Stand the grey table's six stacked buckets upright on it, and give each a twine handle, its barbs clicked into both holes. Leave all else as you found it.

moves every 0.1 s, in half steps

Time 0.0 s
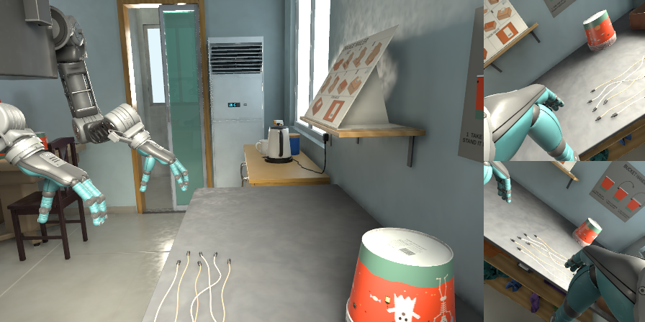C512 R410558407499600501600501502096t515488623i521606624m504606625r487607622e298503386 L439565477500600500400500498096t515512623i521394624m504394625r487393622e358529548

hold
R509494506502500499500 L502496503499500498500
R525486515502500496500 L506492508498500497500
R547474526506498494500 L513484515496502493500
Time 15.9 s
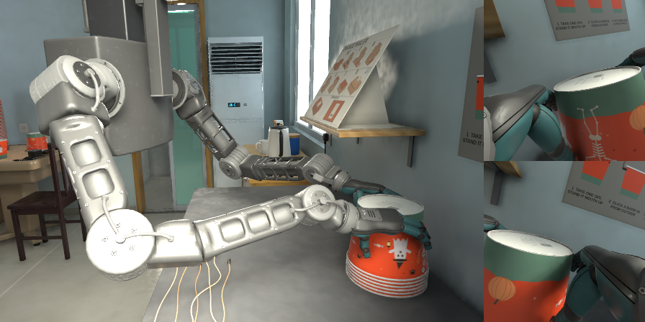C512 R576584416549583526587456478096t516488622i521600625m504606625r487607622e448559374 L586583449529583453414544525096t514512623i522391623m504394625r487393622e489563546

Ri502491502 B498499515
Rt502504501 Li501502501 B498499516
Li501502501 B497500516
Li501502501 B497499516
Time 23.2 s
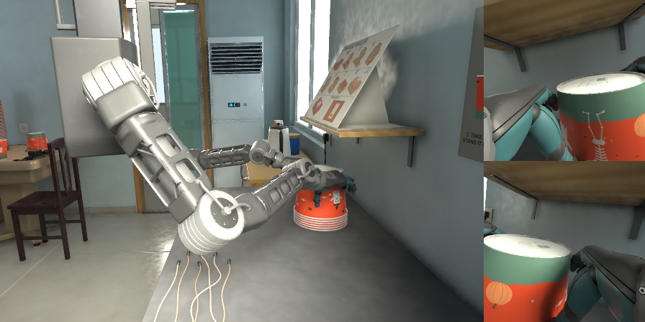C512 R564584501521582554589461525096t513489622i521599626m504606625r487607622e480559397 L555583535545582464411539476096t513512622i520400626m504394625r487393622e428564575

R395506484525488526500 L402502462465510509500i503504501
R392506484527488530500 L397504461462510511500
R394506482526490531500e460488433 L398504463462510511500
R394506482526490531500i502491502 L400506464461508514500
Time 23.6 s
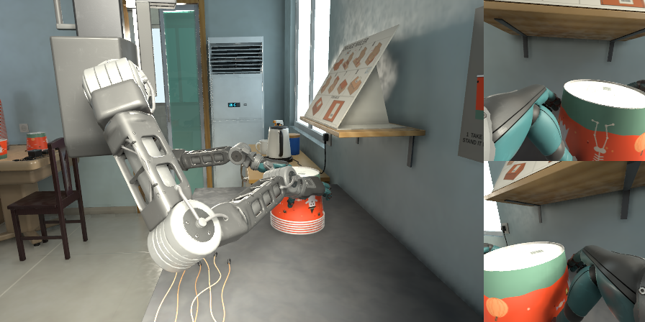C512 R542584496502572569594475524096t514490622i521601625m504606625r487607622e470559382 L534583529537572441407525473096t513511622i520397625m504394625r487393622e410565581

R394508482526492531500 L399506462461506514500i503508502
R394510480524494532500 L398508463461506514500i503509502e423486526
R392512484525494534500 L398508463462504516500e425480524
R395512484524494535500 L399510465462502516500i501512503
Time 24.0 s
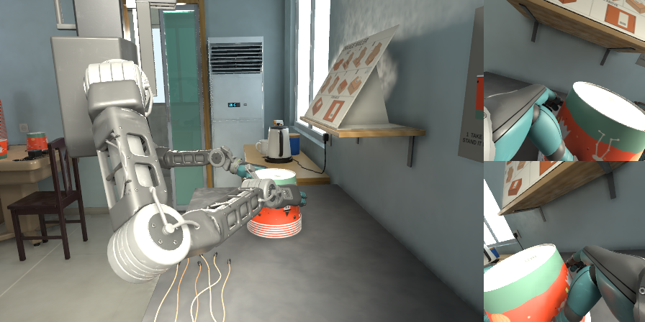C512 R523584492488558580597489523096t515490622i522604624m504606625r487607622e459556370 L516583523531559425405511470096t514510622i523395624m504394625r487393622e393562586

R398512485521496534500 L402512462464502517500i500515504
R403514486520498533500 L409512462466502518500
R426510494515498526500i499488503 L434508467474502515500i499514503
R452510508507496517500 L463508470485504510500
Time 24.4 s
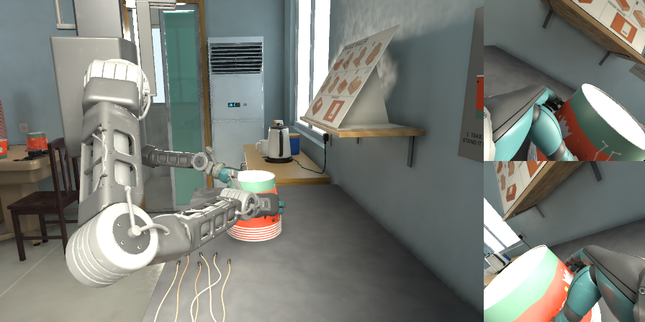C512 R505584488478542588597506522096t515489622i524606624m504607625r487607622e448552362 L498583518527542413406494467096t514511622i524394624m504393625r487393622e379557588

R478502517503496515500i497486504 L486504473491504511500i497515503
R494496523501496519500 L506498477488504515500
R505490525502496528500i497484504 L515492480482504524500i497517504
R516484528503498537500t507503501 L528486484478504532500t508497501i497517505
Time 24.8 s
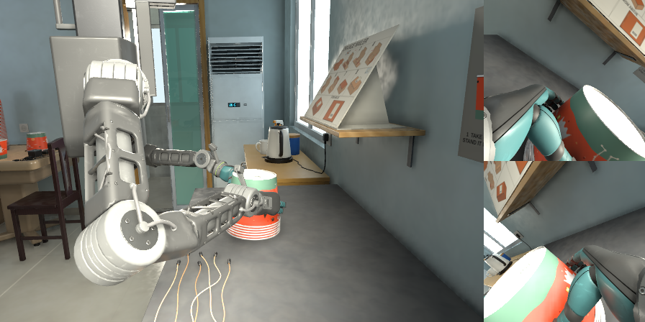C512 R507582489473537589596518521096t511488622i522607624m504608625r487607622e452552362 L500581518524537410407482467096t511512622i523393623m504392625r487393622e381558589

R522484529502498542500t509503501m501498501 L533484488476502536500t509497501m501502501
R519486528500498543500 L530488487477502537500i497516504
R514490524499500544500m501497501 L526492485478500539500m501503501
R507494522496502544500t509504501 L518496483479498541500i497515503
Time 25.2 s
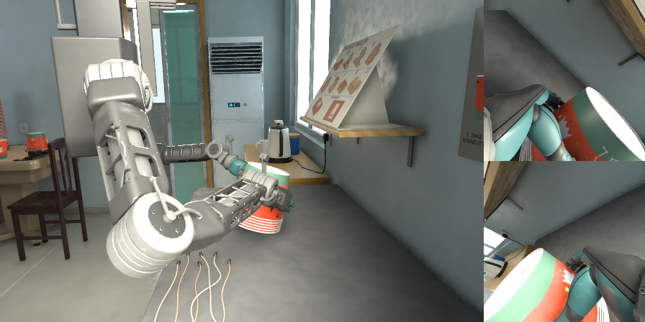C512 R514578491467529590588544518096t513487622i522606624m505608625r487607622e461550365 L507577520519529406415456470096t512512622i522395624m505392625r487393622e390559589

R502498521496504544500m500496501e533508524 L510500483482496541500t510496501i496515503m500504501
R502498518493504543500t508504501m499496501e531506525 L508502487483496543500i496514503
R501502516494504541500i496486503e525510526 L511504488484496537500i496515504
R504500517498504533500m498495501 L513502487486496529500i496513503m498504501
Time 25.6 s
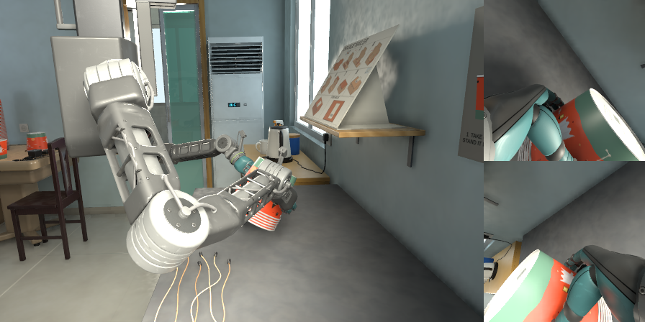C512 R518577492464523590574566513096t514485621i522605624m505608625r488607622e467550368 L511576522517523404430434472096t514515621i521395625m505392625r488393622e398561589

R506502520504500517500 L517502486487500513500i497513503m498504501
R511502524513496498500m499495501 L522502485490502492500m499504501
R522500529519498492500 L533502488489502483500
R536498531519500499500t500506501i500487503 L545502491485500488500i500512503
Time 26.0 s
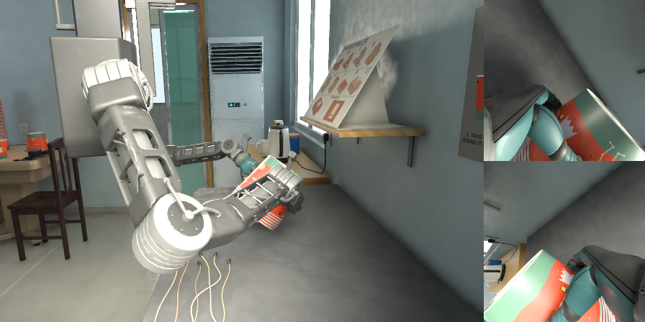C512 R524577494464515592574564518096t523485621i517605624m502607625r488607622e468553371 L517576523518515403427436477096t522515621i516396624m503393625r488393622e401562587

R547500534517502508500t496507501 L557504495482496498500t497494502
R551506533517506510500t494507501m502495501 L562508499479494502500t495493502i502514504
R542508530511504519500t493507501i504487503 L551512497481496511500t494492502i503514504m502505501
R528510527502502528500t492508502i505487504m502495501 L534512494485498525500t494490502i503514503
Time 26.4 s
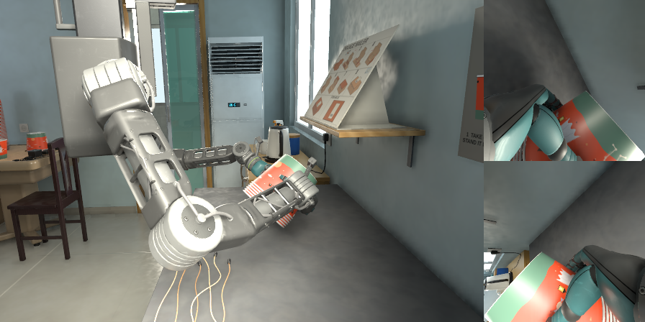C512 R535578497468505595567572519096t523485621i517603624m504606625r488607622e472556379 L529577526522504403432429482096t522517621i517397625m504393625r488393622e410565582

R518512524496500534500t491507502i503489503 L526514492486498533500t493490502i504512503
R512514521493500536500t490508502i503488503m501497501 L521516488487500535500t492490502i504512503m501504500
R503518519491500537500t490509502i503489503 L514520485487500535500t492489502i504512503
R492522517493498539500t491511502 L505526482487500538500i503512503
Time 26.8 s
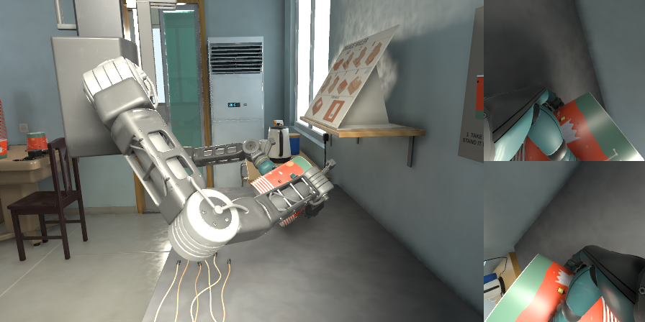C512 R541580499470503595550586513096t519483621i521603625m506606625r488607621e478555385 L534579527523502403450414486096t519518620i521396625m506393625r488392621e418563582

R480528516493498539500t491511502i502489502 L491530480488500539500t493488503m498505501
R470532513493498539500t491512502m498496501 L482534476488500539500t492487503
R461534510493498539500t490512502 L472536473487500538500t491486503m497505501
R454532507491500537500t492511502i500492502m498497500 L464534471489500537500t493485504i500509502m498503501
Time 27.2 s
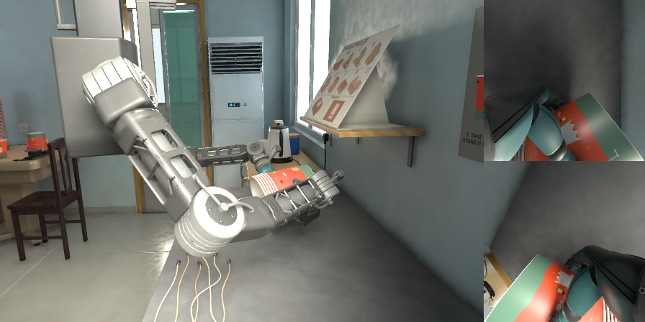C512 R538586498471500596520598506096t518484621i522602625m505606625r488607621e480555387 L531585526525500403480402495096t517519620i522398625m504394625r487393621e422562581

R450526508490500536500t491513503 L460528469490500538500t492483504i500508502
R448518506490500536500i499491502m499497500 L457520469489500537500i500509502
R447504504491500537500t492514503i500489503 L457506469490500536500
R448488506490500536500t497511503i500492502 L460490469490498536500t498486504i500508502m500503501
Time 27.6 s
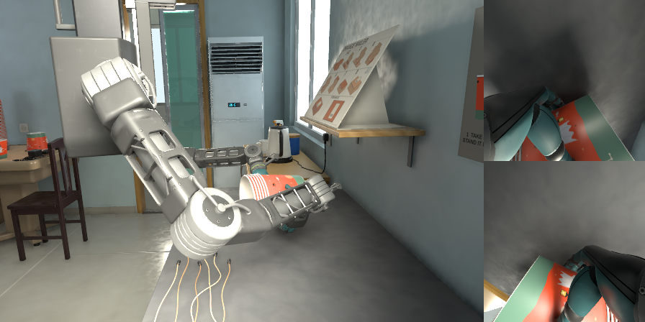C512 R529590495473500596492600497096t508485621i522602625m503607624r487609621e480555386 L522588524527500404508400502096t509516621i522397625m503392625r487391621e420563582

R451478506490500536500t501512503r500498501 L462480473490498536500t501486504i500508502r500503501
R451476506491500537500t503512503r500497501e506490491 L461478471490498538500t503485504m500505501
R448480506490500538500t504511503i499491502m500496502 L460482469490498538500t505485504i499509502r500504501
R449484503489500537500t504509503r500496501 L460484469490500536500t505487504i499509502m500506501
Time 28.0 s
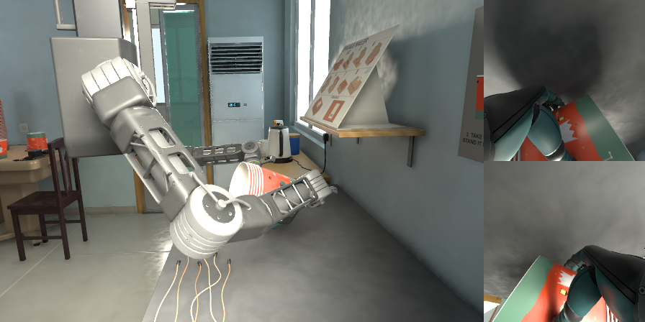C512 R521586493474501597469595491096t511486622i522603625m503608625r487609621e480553383 L514585522529501404532406509096t511516621i522397625m503392625r487391621e418562584

R450488505490502536500t503508502 L458488470490500536500t504488503i499510502r500505502
R448492506489502537500t502508501i499490502m501495501 L458492470490498538500i499511502m501507501r500505502
R448494506489500537500t501507501m501495501r501496501 L460496469490498538500t501488503i499512502r500505502
R451496506489500537500i499489502m501494501 L461498468491500537500i499513503m501508502
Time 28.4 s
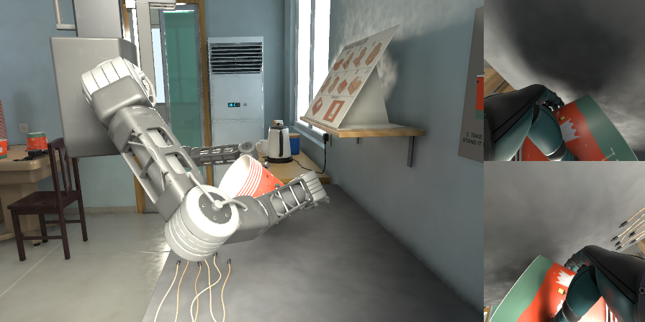C512 R511585490476503597442579483096t517484621i521603625m504607625r487607621e479552380 L504584519530503405559421517096t517517621i522396624m503392625r487391621e415562584

R453498505489500537500t498508502i499488503 L463500470491500537500t499489503r501506502
R452500508490500538500 L463502470491500537500m501508502
R454504507490500538500t497508502 L464506471490500538500t497490502m501507501
R457508508489500537500r500497501 L467508472490500538500i499512503r500505501
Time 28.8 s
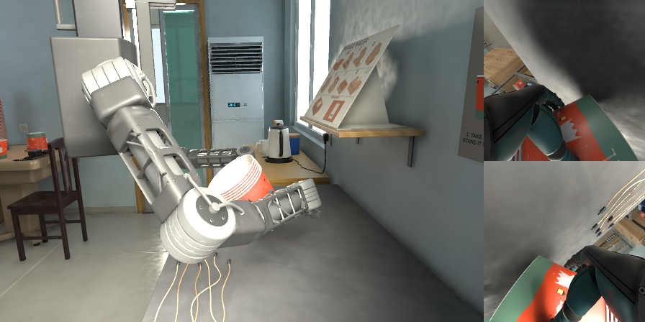C512 R503587488476506597422558477096t517484621i521602625m504606625r488607621e477553380 L496586517530506405578442521096t517518621i521398625m504393625r488393622e413563584

R466506511492500527500t497509502 L476506475492500527500t496489502
Rt496509502 L490502478496500512500t496490502i498511502m500508501
Lt495490501
Rt495509502 Lt495490502
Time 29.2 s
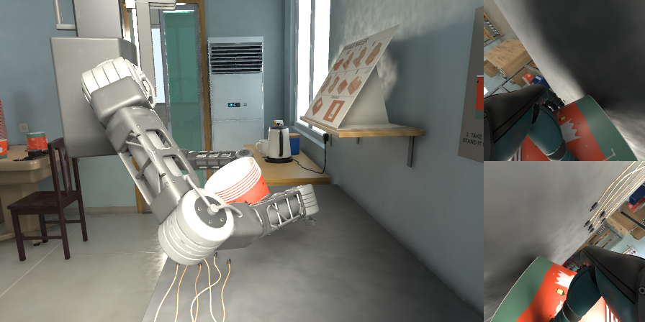C512 R500588487476507597417551476096t516483621i521602625m504607625r488607621e476554380 L493587516530507405583449523096t516518620i521397625m504393625r487392621e412563584

Lt495489502i499512502
R492496517t495510502 Lt495488503i499513503
Rt495510502 Lt495487503i499513503r501506501
R484500516500498510500 L495502479497500509500t496486504
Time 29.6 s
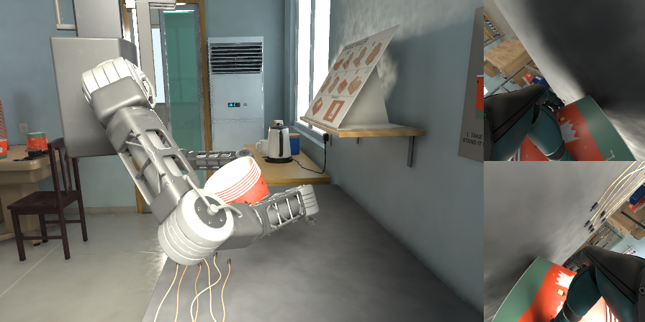C512 R500588487476507597417550476096t515483621i521602625m504607625r488607621e476554379 L493587516530507405584450523096t514519620i521398625m504393625r487393621e412563584

R472510512492500524500 L483510475494500523500t496485504i499511503
R466518511489500534500t496510502 L477518472491500533500i499511502
R468520510489500537500m500495501 L478522474491498537500t497485504
R471524510488500532500 L480524477492498534500r500505502
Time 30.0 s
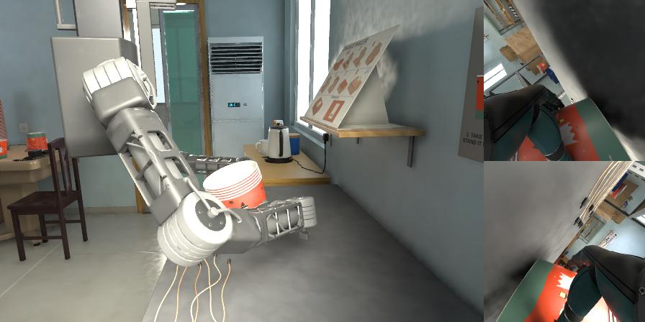C512 R496591486475509596407527474096t509483620i520601626m504606625r487607621e475555381 L489590515529509405593473526096t510520619i519400625m504395625r488394621e411564582

R473528506491500526500t502510503 L480526482495500528500t502483505i500510502
R478522503495500518500t504510503i500491502m501496501 L484522487497500517500t503483505i501509502
R491512501t504509503i501495501r500499501 L492514496t503485504i502505501m501503501r500502501
R498504497t504510503i501496501m501498500 L496506501499502503500t502485504e502496506
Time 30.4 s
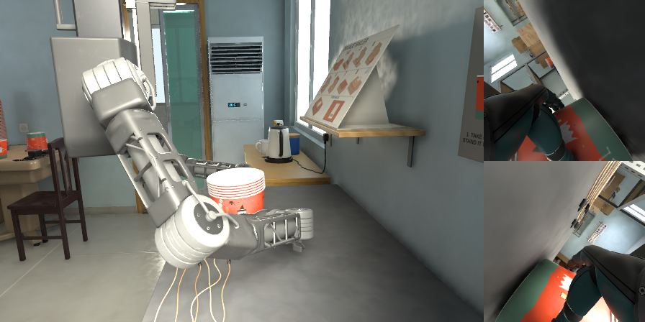C512 R494595485475509596405516473096t514484621i519601626m504605626r488605622e474557382 L486594515529509405595484527096t514515622i520400625m504396626r487395623e411565581

R500502493i502495501m500498500 L495502503500502500500t501487504i502507502m501503501r500501500e505490514
R502500492t501508502i502495501m500499500r499500500 L494502506t500489503i501508502m501503501e501488516
R501498494r500502499 L496500505t500491502i500508502m500502500r500500499e501488516
R502498496t499504501m500501500 L498500504t500494501i500508502r500497499e501492512
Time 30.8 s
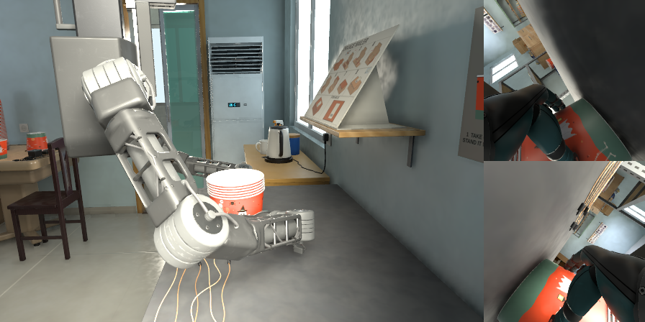C512 R494595483474510596405516473096t516489623i521600626m504604626r487606622e474556382 L486594516528509405595484526096t515511623i522402626m505398626r487396622e411563584

Rm500502500 Lt500496500i499507501m499499499
R500500500t498503500i500495501 Lt499498500i499505501m499497500
Lt499498500i499503500m499496499r500499500
Lt499497501
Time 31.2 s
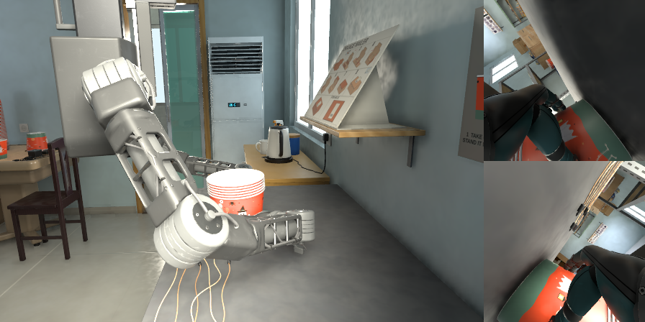C512 R494595483475510596405517473096t516490623i522599626m504606626r488607622e474556381 L485594516528510405595483526095t515510623i521404627m504394625r487393622e411563585

Ri499495501
Ri499494501 Lt500497501i499504501
R502500496 L501500504i499503501
R504500488t498502501 L496500512t500498500
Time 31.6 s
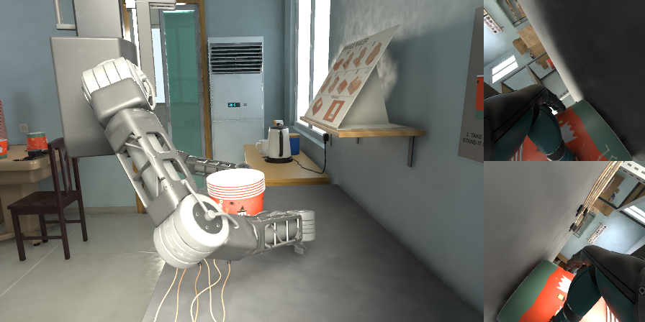C512 R494595482474509596405517473095t515491623i521596626m504606626r488607622e474556381 L485594517528509405595483526094t515509623i520406627m504394625r487393622e411563585

R508500476i500494502 L492498524i499500500
R510500464i500504500 L490500536t500501500i500493498
R509500463t501497500i500510498 L490500536t500504500i501489497
R507500471t501496500i500511497 L492500527t500504500i501490498e493486519
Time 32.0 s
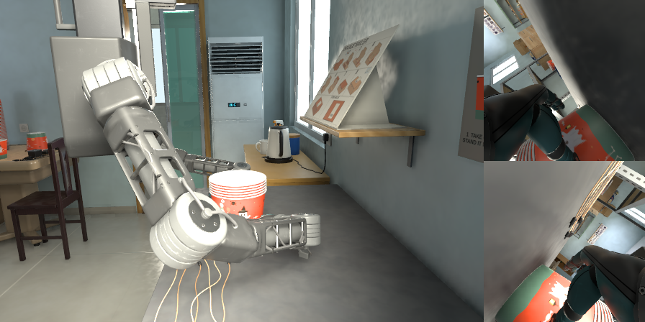C512 R496595475475509596405517473096t514490623i521601626m504606626r488607622e473554378 L483594524528509405595483526096t515511623i521398625m504394625r487393622e409561588

R506500484 L495500518e498488516
hold
R500500500
hold
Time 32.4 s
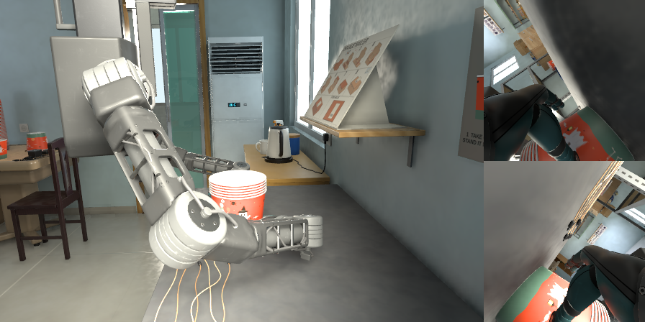C512 R497595474474509596405517473096t515488623i521605624m504606626r488607622e473554377 L483594525528509404595483526096t515512623i521396625m504394625r487393622e409559590

hold
R500498500 L500498500
R500488500e503486501 L500488500e500488500
R500474500e503472501 L500476500e500474500
R500464500e501462502 L500464500e500462500
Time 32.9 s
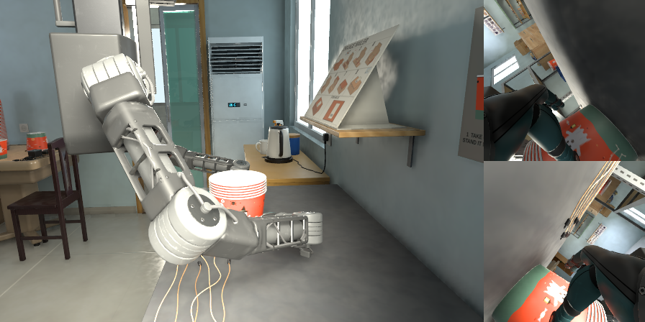C512 R497592474474509596405517473096t515488623i521605624m504606626r488607622e473551377 L483591525528509404595483526096t515512623i521396625m504394625r487393622e409557590

R500456500e500458500 L500454500e499458503
R500446500e501454497 L500446500e498454504
R500450500e502456499 L500452500e499456503
R500458500e500458500 L500458500e500458500
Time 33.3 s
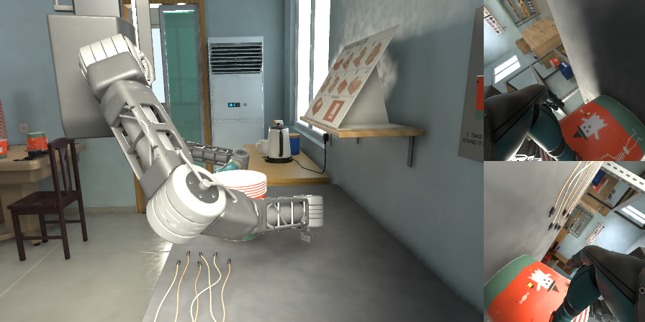C512 R497581474474509596405517473096t515488623i521605624m504606626r488607622e473541376 L483581525528510405595483526096t515512623i521396625m504394625r487393622e409547590

R500462500e501460502 L500460500e500460500
R500460500e500460500 L500458500e500460500
R500458500e500460500 L500458500e500460500
R500458500e500458500 L500458500e500458500
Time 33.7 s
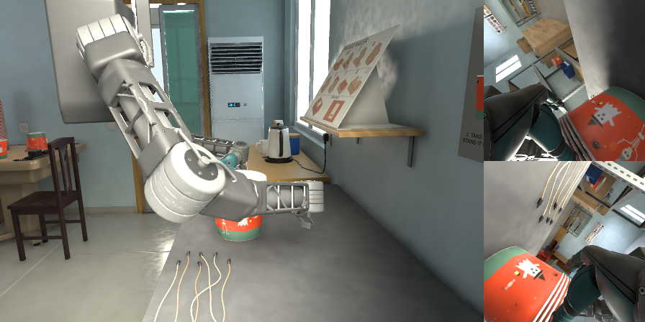C512 R497573474474509596405517473096t515488623i521605624m504606626r488607622e473532376 L483571525528510405595483526096t515512623i521396625m504394625r487393622e409538590

R500460500e501458502 L500460500e500458500
R502460499e501458502 L500460500e500458500
R500458500e500458500 L500460500e500458500
R500458500e500458500 L500460500e500458500
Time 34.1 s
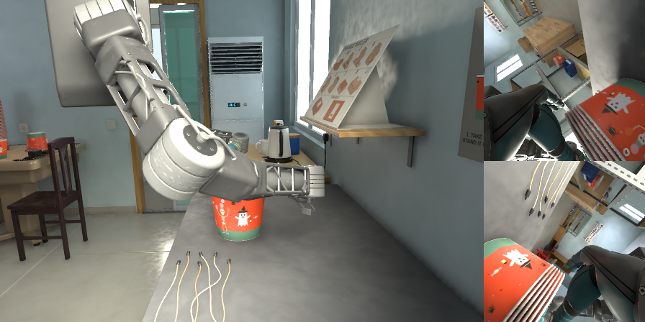C512 R497563474474509596405517473096t515488623i521605624m504606626r488607622e473523376 L483563525528509405595483526096t515512623i521396625m504394625r487393622e409529590

R499460498e500460500 L500460500e500460500
R500462500e501460502 L500460500e500460500
R500464500e499462503 L500464500e501460497
R500472500e499464506 L500472500e502462496
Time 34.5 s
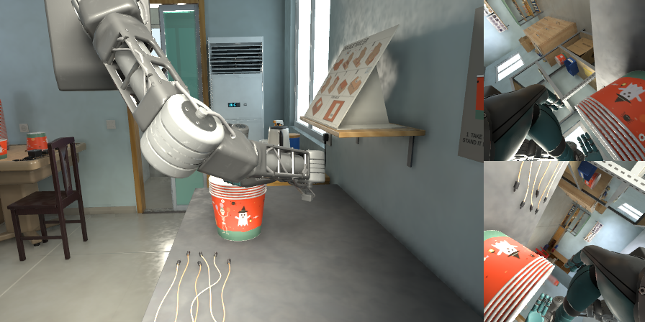C512 R497555474474509596405517473096t515488623i521605624m504606626r488607622e473514376 L483554525528509405595483526096t515512623i521396625m504394625r487393622e409520590

R500484500e501478504 L500484500e501478497
hold
hold
hold
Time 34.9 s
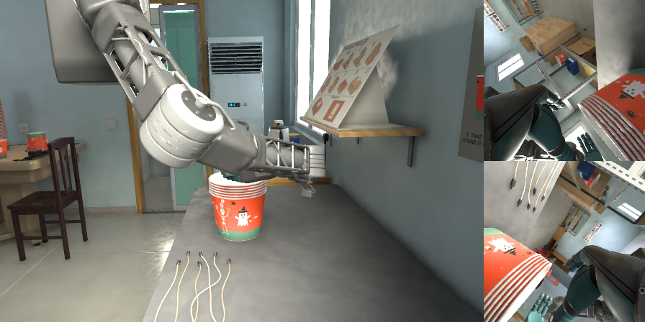C512 R497553474474509596405517473096t515488623i521605624m504606626r488607622e473511377 L483552525528509404595483526096t515512623i521396625m504394625r487393622e409517590

hold
R499498498501492494500 L497496507501508494500
R496496498504482485500 L496494515503516486500e518482517
R494492499508472476500 L495488528505528475500e534462535
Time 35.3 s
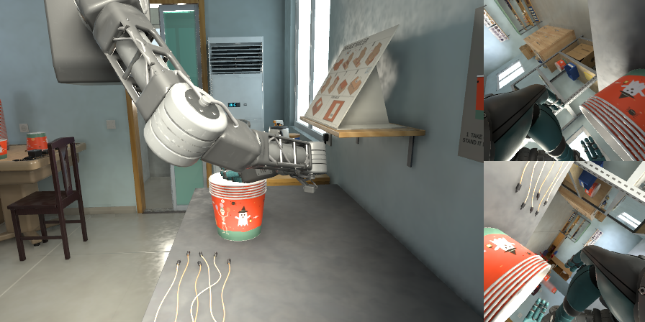C512 R496553473466510594409524465096t515488623i521605624m504606626r488607622e475511378 L482551527521509403595476518096t515512623i521396625m504394625r487393622e411516591

R491490497509464467500 L493484536509536467500e540452541
R491490497510460464500 L491482540509542463500e537450537
R489488495511458463500 L489482537509544463500e531456532
R489488495511456463500 L489482537509544463500e526454531
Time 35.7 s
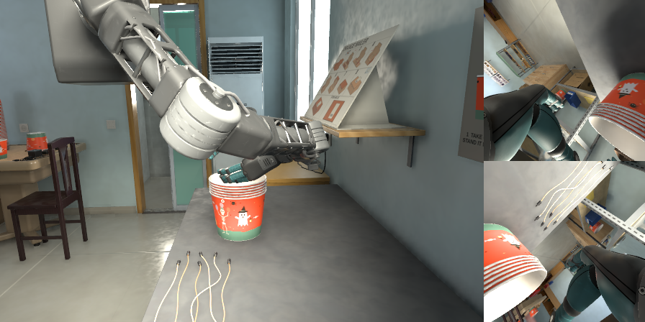C512 R493551472443514581434550444096t515488623i521605624m504606626r488607622e480509380 L479548536493513401586450487096t515512623i521396625m504394625r487393622e418506599

R489488495511456463500 L489480537509542463500e523450530
R491488501511458463500e530478509 L493482536509542463500e519452528
R490492507511458463500e534472508 L495484532509544463500e515462522
R491492508510458462500 L497484528509544463500e513460520
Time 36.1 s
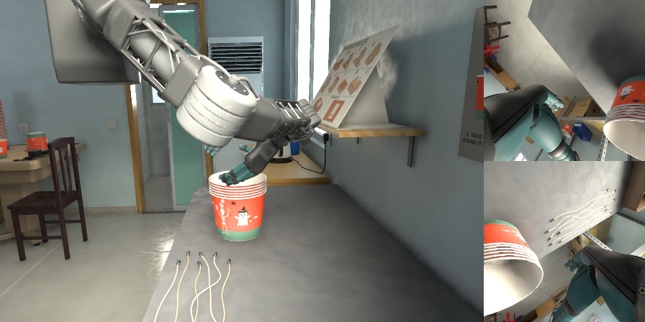C512 R490549471425526561471569434096t515488623i521605624m504606626r488607622e486505383 L476545544467525409559431459096t515512623i521396625m504394625r487393622e423496605

R492492510510458462500 L498486526509542460500e508462519
R492492513511458463500e525480512 L498486526507542461500e500470517
R489492512511458463500e530472509 L498486526509542463500
R491494511511458463500e524476510 L500486522509542463500
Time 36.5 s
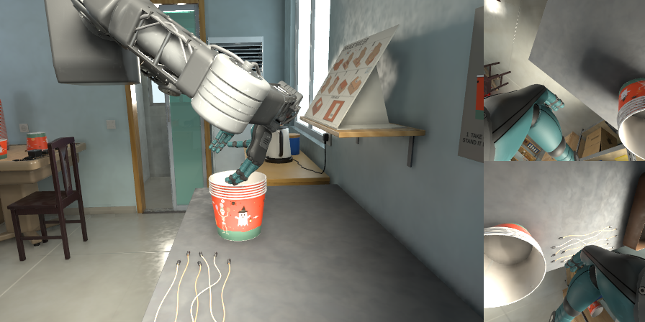C512 R488548473419544538513577438096t515488623i521605624m504606626r488607622e492500385 L475542550450543425521422441096t515512623i521396625m504394625r487393622e423489609

R491494516510458464500 L500488522509544463500
R490496521511458463500 L503490519509544463500
R492500527511458463500 L507492514510542462500
R495500528511460463500 L510494510510542462500
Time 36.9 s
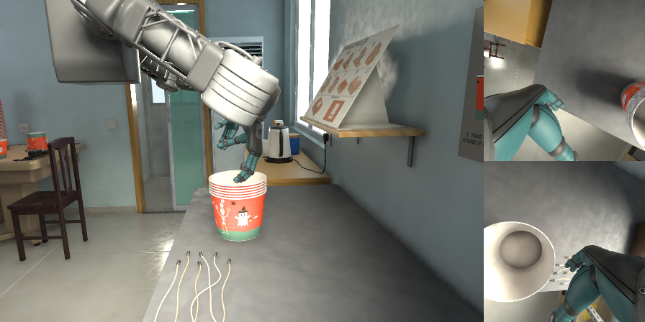C512 R487548477425564517551573455096t515488623i521605624m504606626r488607622e496498389 L476541554444563447478426436096t515512623i521396625m504394625r487393622e420484612

R494502531511460463500 L510494510507542461500
R494502531511458463500 L510494510507542461500
R491502533511458463500 L510496510509542463500
R492504532511458463500 L511498509509542463500
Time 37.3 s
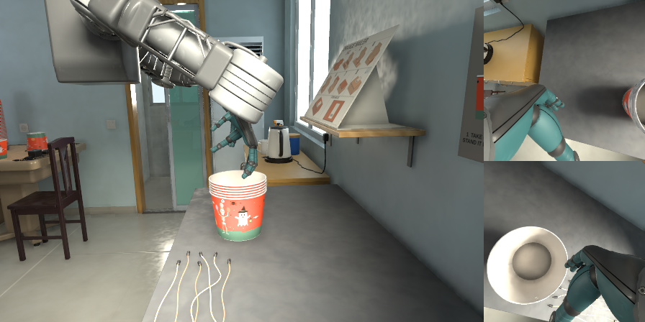C512 R486550483442581502580557482096t515488623i521605624m504606626r488607622e498497395 L479541558451581469439442446096t515512623i521396625m504394625r487393622e415481614

R494506533511458463500 L513498508509542463500
R495506539513458462500e515490526 L516500506509542463500
R496508541513458462500 L518502502507542461500
R496510541511460463500 L518504502507542461500
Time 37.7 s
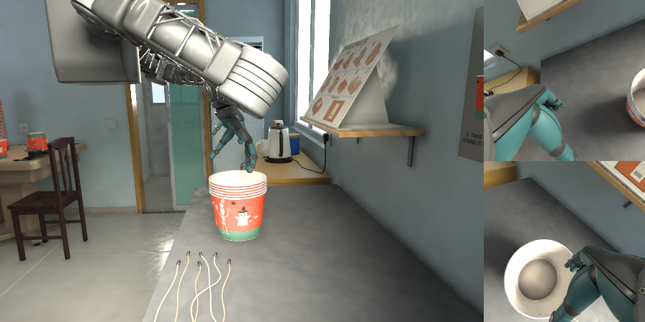C512 R486552490464593496593536511096t515488623i521605624m504606626r488607622e501496400 L483541559466593485414463464096t515512623i521396625m504394625r487393622e407477617

R495512542511460463500e501508523 L517504503507542461500
R496510541511458463500e498510518 L517504503509542463500
R496510537511460466500e501504516 L516504502508540466500
R497508528509470474500 L513504501505532472500
